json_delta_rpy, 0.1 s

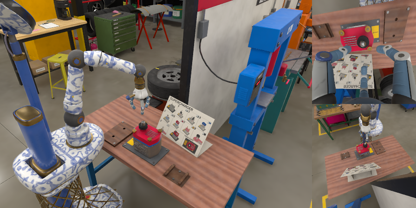R 376 -227 335, 0 0 -100, 62 79 0, 69, tips 0 -43 146, 37 21 146, -37 21 147. Base. Camera -460 -997 1124, 66 51 -55, 62 -79 0

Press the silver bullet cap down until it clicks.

{"done": true}
